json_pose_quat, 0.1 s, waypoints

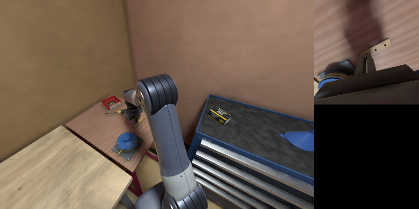R 538 59 40, 1 -1 -100, 43 -90 1, 8. Base. Camera 20 121 612, 71 -30 -64, -39 -92 0
{"arm": {"position": [0.538, 0.059, 0.040], "rotation": [0.006, 0.975, 0.221, 0.005], "gripper": 0.008}, "base": [0.000, 0.000, 0.000]}

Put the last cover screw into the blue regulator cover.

{"arm": {"position": [0.520, 0.065, 0.069], "rotation": [0.005, 0.974, 0.228, 0.004], "gripper": 0.000}}
